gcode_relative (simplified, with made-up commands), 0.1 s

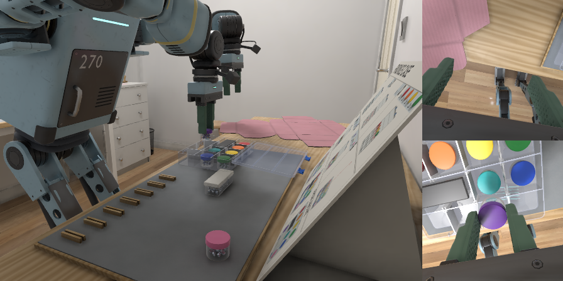R 464 -71 96, 0 -1 -100, -15 -99 1, 32. L 472 205 170, 6 -1 -100, -15 -99 0, 90. Base. Camera 698 -790 265, -28 92 -26, 96 29 0

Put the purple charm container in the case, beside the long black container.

T1 G91 G1 X-0.6 Y22.6 Z-0.7 A0.0 B0.0 C0.0 S23.3
